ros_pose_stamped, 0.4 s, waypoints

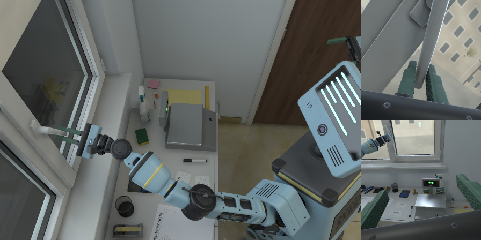R 296 -345 1445, 59 81 -7, 80 -57 16, 110. L 668 713 1481, 79 58 18, 46 -77 44, 17. Camera 17 747 2316, 43 -36 -83, -65 -76 0
right_pose: {position: {x: 0.2960, y: -0.3451, z: 1.4455}, orientation: {x: -0.622, y: -0.383, z: -0.632, w: 0.258}}
right_gripper: {position: 0.1100}
left_pose: {position: {x: 0.6679, y: 0.7126, z: 1.4806}, orientation: {x: -0.546, y: -0.335, z: -0.766, w: 0.064}}
left_gripper: {position: 0.0166}

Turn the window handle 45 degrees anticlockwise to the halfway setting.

right_pose: {position: {x: 0.2960, y: -0.3455, z: 1.4463}, orientation: {x: -0.622, y: -0.383, z: -0.632, w: 0.258}}
left_pose: {position: {x: 0.6903, y: 0.6818, z: 1.5034}, orientation: {x: -0.488, y: -0.393, z: -0.779, w: -0.025}}
left_gripper: {position: 0.0000}
